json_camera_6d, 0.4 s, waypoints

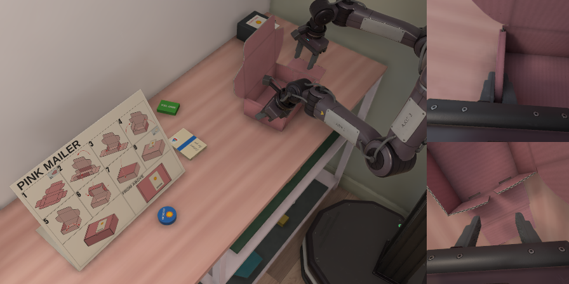R 327 -295 1519, -10 60 79, -59 -68 44, 57. L 161 -94 1435, -47 29 84, 56 -64 53, 9. Base. Camera 1076, 0 -64 -77
{"right": {"position": [0.327, -0.295, 1.519], "rotation": [-0.804, 0.420, -0.421, -0.586, -0.683, 0.437], "gripper": 0.057}, "left": {"position": [0.161, -0.094, 1.435], "rotation": [-0.684, -0.716, -0.140, 0.558, -0.637, 0.532], "gripper": 0.009}, "base": [0.000, 0.000, 0.000]}

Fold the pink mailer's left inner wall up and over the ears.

{"right": {"position": [0.359, -0.331, 1.557], "rotation": [-0.985, -0.006, -0.170, -0.092, -0.822, 0.562], "gripper": 0.054}, "left": {"position": [0.162, -0.092, 1.436], "rotation": [-0.690, -0.712, -0.134, 0.558, -0.640, 0.528], "gripper": 0.006}, "base": [0.000, 0.000, 0.000]}
